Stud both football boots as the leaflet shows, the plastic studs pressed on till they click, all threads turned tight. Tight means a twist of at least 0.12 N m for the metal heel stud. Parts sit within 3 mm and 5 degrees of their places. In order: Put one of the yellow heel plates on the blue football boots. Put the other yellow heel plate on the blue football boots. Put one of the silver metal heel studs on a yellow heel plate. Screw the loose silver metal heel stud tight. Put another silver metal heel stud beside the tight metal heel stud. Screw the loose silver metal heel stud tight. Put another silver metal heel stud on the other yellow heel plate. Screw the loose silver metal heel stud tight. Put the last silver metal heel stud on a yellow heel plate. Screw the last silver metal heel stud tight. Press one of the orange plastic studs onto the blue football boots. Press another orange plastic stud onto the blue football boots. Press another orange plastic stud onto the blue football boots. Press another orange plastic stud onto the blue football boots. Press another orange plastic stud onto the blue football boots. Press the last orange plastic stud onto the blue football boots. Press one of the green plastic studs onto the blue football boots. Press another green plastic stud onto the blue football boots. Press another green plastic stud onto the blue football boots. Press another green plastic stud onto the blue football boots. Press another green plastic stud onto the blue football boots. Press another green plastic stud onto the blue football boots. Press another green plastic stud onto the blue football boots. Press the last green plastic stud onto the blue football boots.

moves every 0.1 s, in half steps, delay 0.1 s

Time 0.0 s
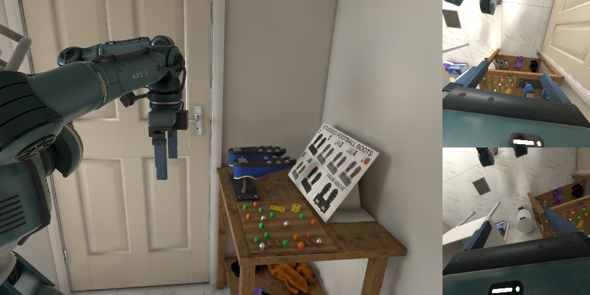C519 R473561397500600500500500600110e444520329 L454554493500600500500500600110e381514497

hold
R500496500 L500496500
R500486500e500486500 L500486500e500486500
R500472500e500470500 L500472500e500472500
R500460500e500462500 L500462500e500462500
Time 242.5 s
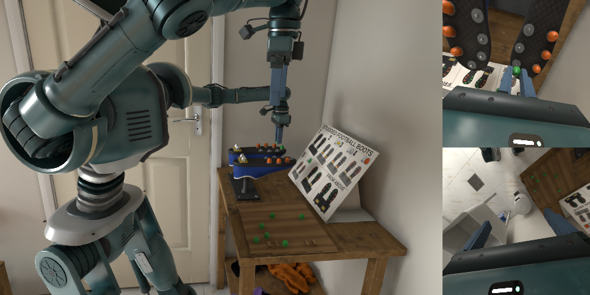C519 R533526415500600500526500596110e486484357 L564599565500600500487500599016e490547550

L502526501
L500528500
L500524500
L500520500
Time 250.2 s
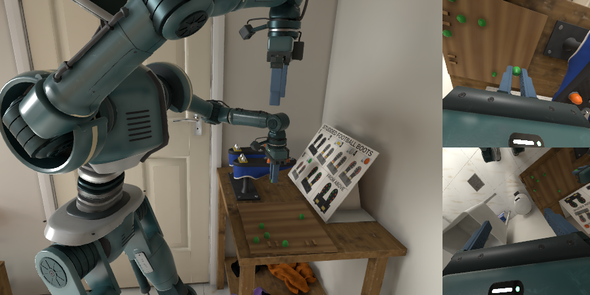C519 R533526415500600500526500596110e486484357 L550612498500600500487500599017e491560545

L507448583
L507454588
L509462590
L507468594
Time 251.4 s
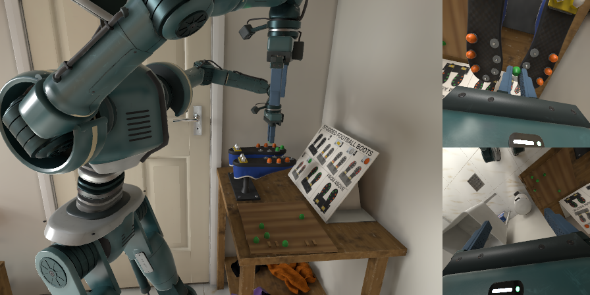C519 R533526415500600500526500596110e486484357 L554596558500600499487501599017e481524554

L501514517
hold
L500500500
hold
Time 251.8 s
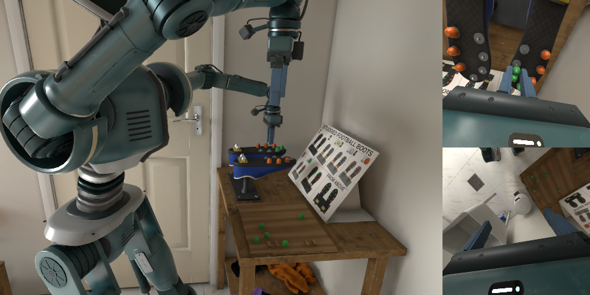C519 R533526415500600500526500596110e486484357 L554599563500600500487500599017e481528554

L500502500
L500512500
L499522502
L499526502
L500524500
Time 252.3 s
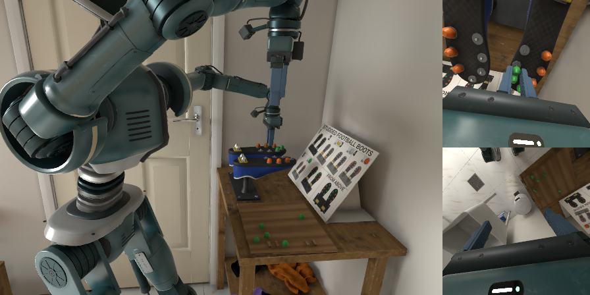C519 R533526415500600500526500596110e486484357 L554602563500600500487500599017e482529554

L502520501
L502516501
L500516500
L500520500
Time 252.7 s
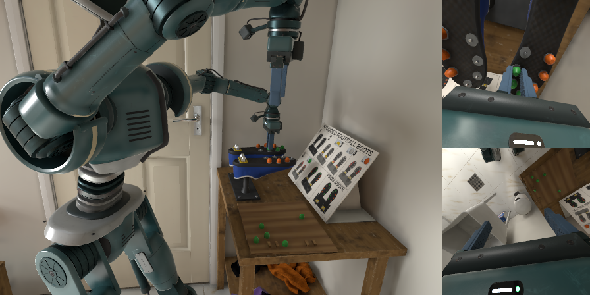C519 R533526415500600500526500596110e486484357 L554606563500600500487500599017e482532554

L500526500
L500538500
L500538500
hold
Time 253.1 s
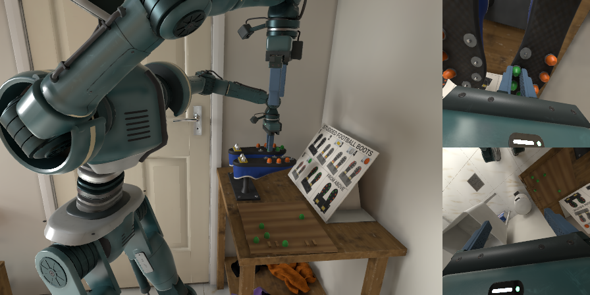C519 R532526414501600501526499596110e487484357 L554607563501600500487500599017e482534554

L500538500
hold
L500532500
L498514499
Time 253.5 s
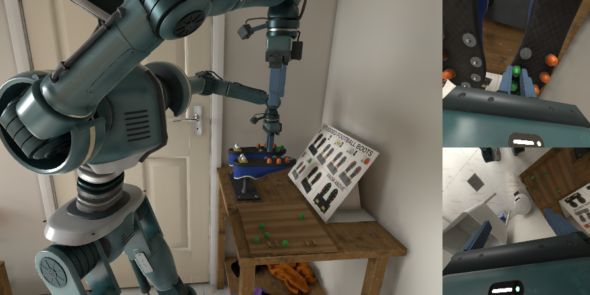C519 R532526414501600501526499596110e487484357 L554608563501600501487499599017e482534554

L498496499
L498490499
hold
hold
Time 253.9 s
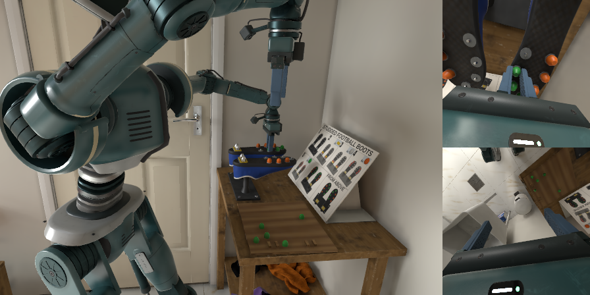C519 R533526415500600500526500596110e487484357 L554608563500600500487500599017e482532554

hold
L500490500500500500511
hold
L498494499
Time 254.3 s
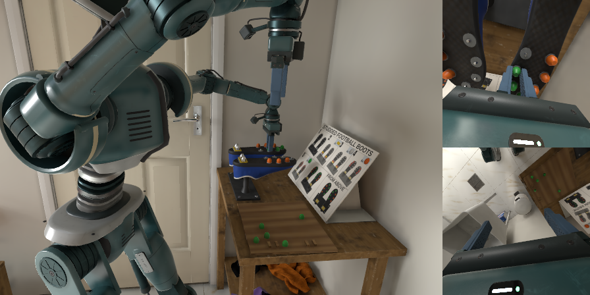C519 R533526415500600500526500596110e486484357 L555607564500600500487500599021e482532554

hold
L500500500
L500480500
L500460492
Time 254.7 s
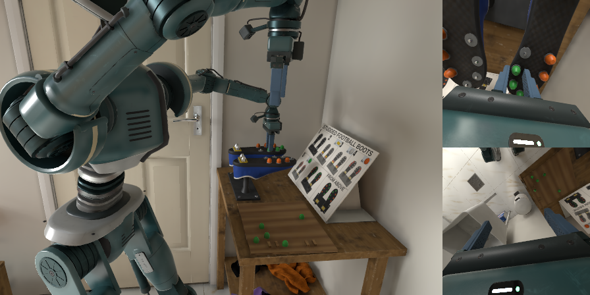C519 R533526415500600500526500596110e486484357 L554606564500600500487500599028e482532554

L507452462
L517456430
L521472408
L524484399
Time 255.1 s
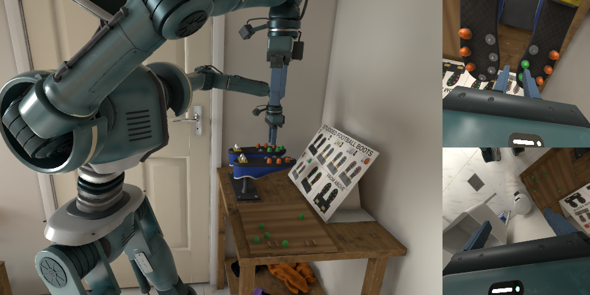C519 R533526415500600500526500596110e486484357 L556598558500600500487500599028e482530554

L527496395
L527506395
L527518395
L526528397
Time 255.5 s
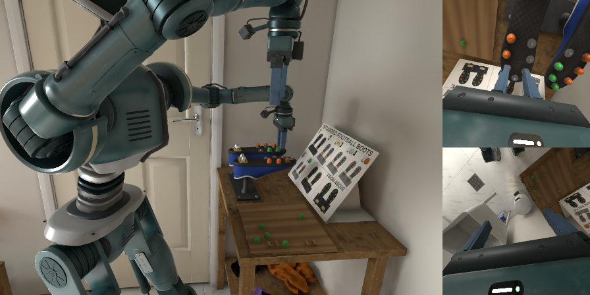C519 R533526415500600500526500596110e486484357 L562595533500600500487500599028e489549550

L526538399
L525546403
L524556407
L522564413
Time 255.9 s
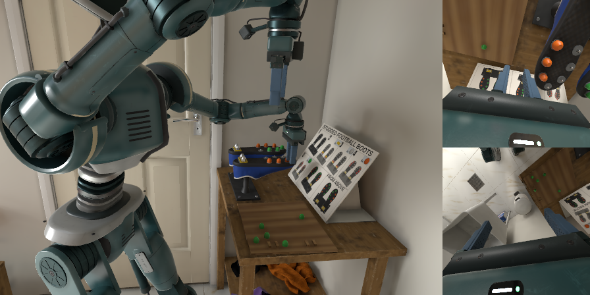C519 R533526415500600500526500596110e486484357 L568603510500600501487499599028e500562539

L520570418498500499500
L518576424e524534449
L517580434
L514580446
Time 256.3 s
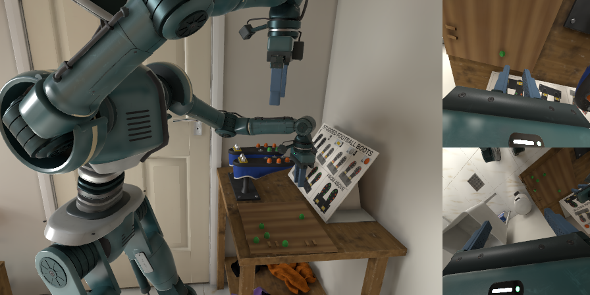C519 R533526415500600500526500596110e486484357 L572616494500600500487500599028e507571527

L509568463
L504550480
L502526492
hold
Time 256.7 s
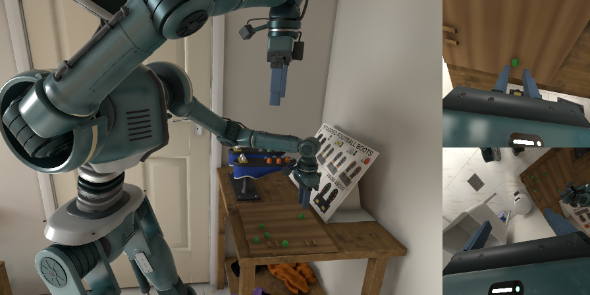C519 R533526415500600500526500596110e487484357 L575633483500600500487500599028e509577518

hold
hold
L500514500
L498530499
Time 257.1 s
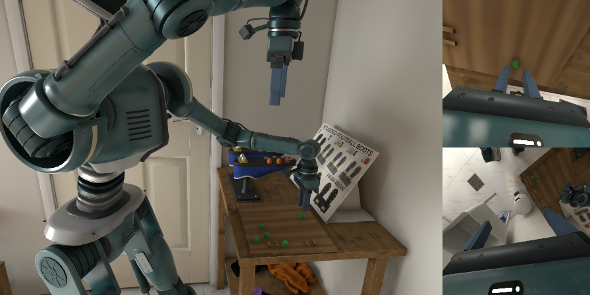C519 R533526415500600500526500596110e487484357 L575634483500600500487500599028e509577518

L498538499
L500536500
L500526500
L500514500
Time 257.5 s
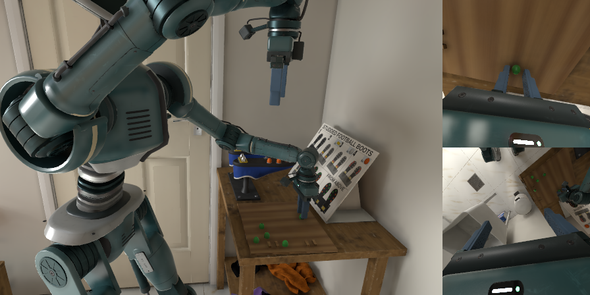C519 R533526415500600500526500596110e487484357 L575642483500600500487500599028e508579516

hold
L500502500
L500500500500500500472
hold
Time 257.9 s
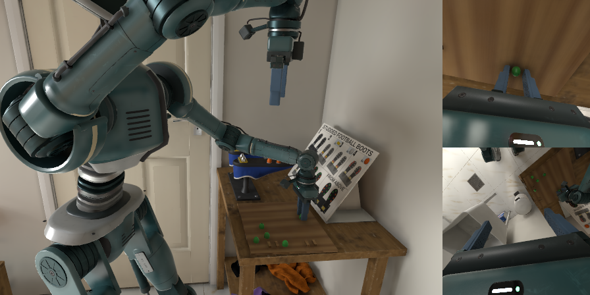C519 R533526415500600500526500596110e487484357 L575643483500600500487500599028e508580516

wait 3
L500500500
hold
hold
L499480502
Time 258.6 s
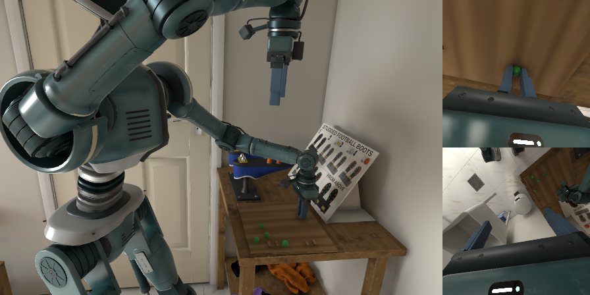C519 R533526415500600500526500596110e487484357 L575643483500600500487500599016e508580516

L498458506
L492436519
L486422533
L481416549
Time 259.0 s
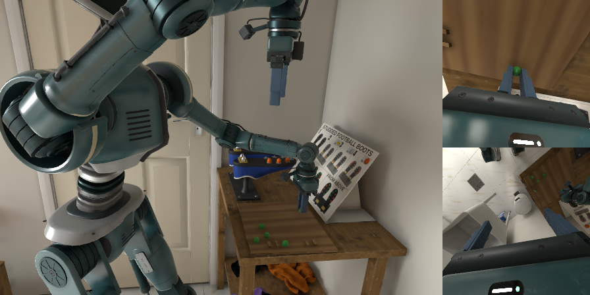C519 R533526415500600500526500596110e487484357 L575637484500600500487500599016e507577519

L479418556
L477420564
L475424570
L472432573
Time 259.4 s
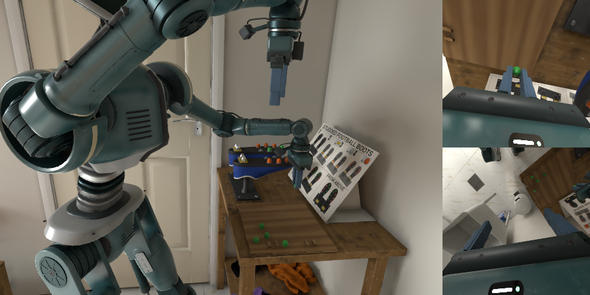C519 R533526415500600500526500596110e487484357 L570616497501600500487500599016e503569531

L471438577e466446557
L469444583e460438557
L468448586
L467458590
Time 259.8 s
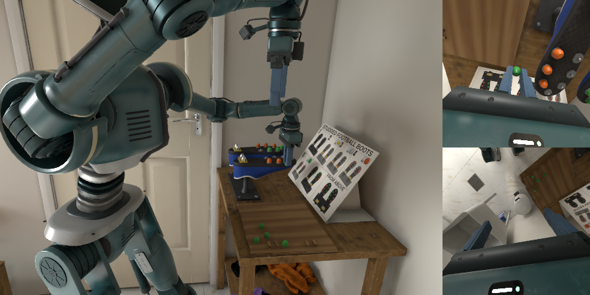C519 R533526415500600500526500596110e487484357 L564603511501600500487500599016e495558544

L466466592
L467474590
L467482588e461344518
L468490593e471366500
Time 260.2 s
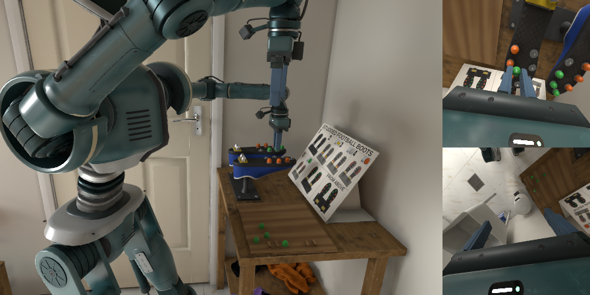C519 R533526415500600500526500596110e487484357 L556595534500600500487500599016e483535554

L466496600
L468510595
L469520585
L477526562502500501500
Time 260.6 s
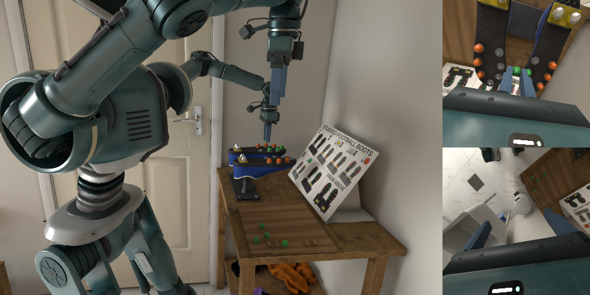C519 R533526415500600500526500596110e487484357 L548594555500600499487501599016e477514554

L487526538
L493518517
hold
L500500500
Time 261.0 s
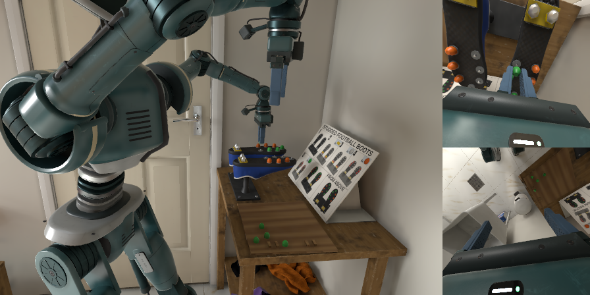C519 R533526415500600500526500596110e487484357 L545599564500600500487500599016e476514554

hold
hold
L502510501
L502522501
L502526501
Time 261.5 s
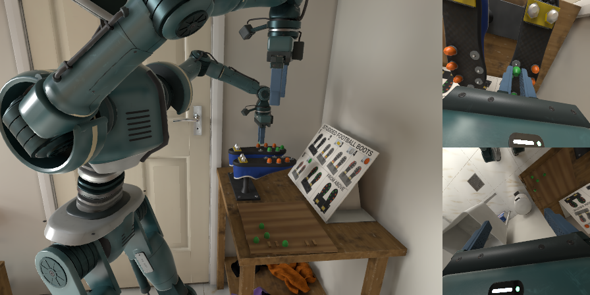C519 R533526415500600500526500596110e487484357 L545600564500600500487500599016e476515554

L500524500
L500520500
L500516500
L500516500
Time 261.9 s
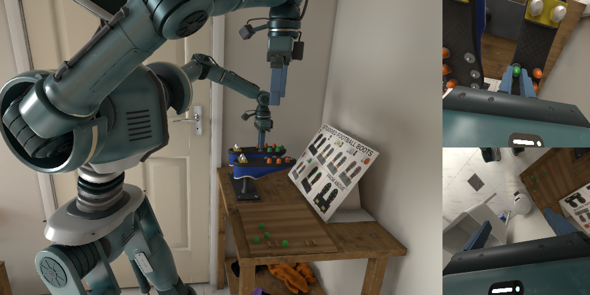C519 R533526415500600500526500596110e487484357 L545605565500600500487500599016e477518554

L500520500
L500526500
L500536500
L500538500
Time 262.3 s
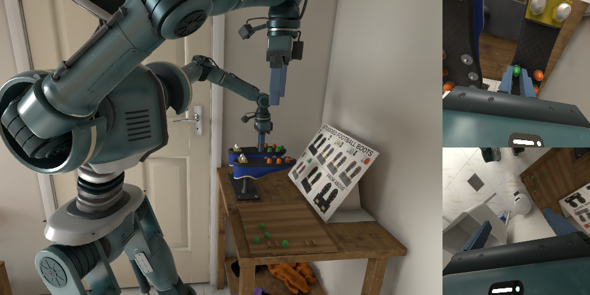C519 R532526414501600501526499596110e487484357 L545607565501600500487500599016e478519555

hold
hold
hold
L499514502
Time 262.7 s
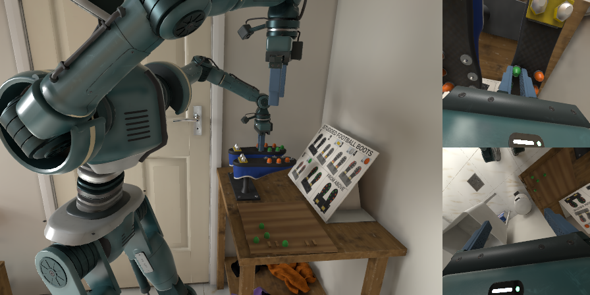C519 R532526414501600501526499596110e487484357 L545608564501600501487500599016e478520555

L498496499
L500492500
hold
hold
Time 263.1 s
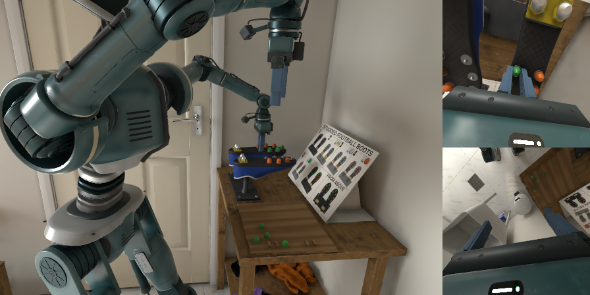C519 R533526415500600500526500596110e487484357 L545608564500600500487500599016e478519555

hold
L500492500500500500512
hold
hold
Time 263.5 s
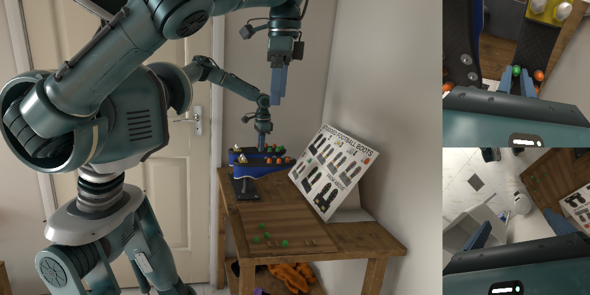C519 R533526415500600500526500596110e486484357 L545607565500600500487500599023e478519555

hold
L498500499
L498482499
L500464494
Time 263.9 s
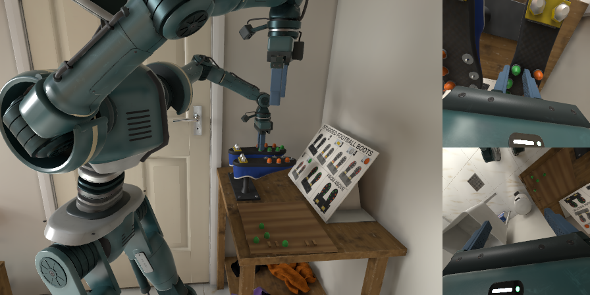C519 R533526415500600500526500596110e487484357 L545606565500600500487500599028e477518554

L497456468
L494458438
L492468414
L491480403e500474492
